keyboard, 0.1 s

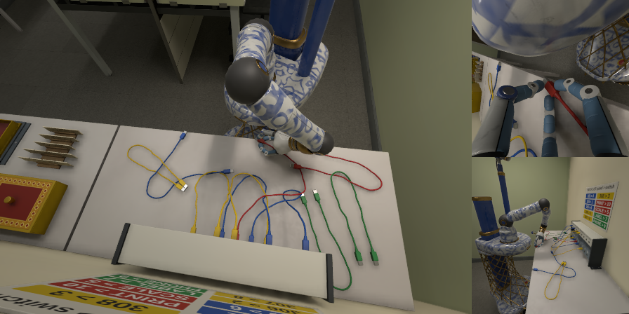R 67 750 419, -64 64 41, 54 77 -35, 21, tips 0 -20 147, 17 6 146, -16 7 145. Base. Camera 1566, -5 90 42, 100 5 0

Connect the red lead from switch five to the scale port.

> x5 thumb 0 2 0 index -2 -1 0 middle 2 -1 0
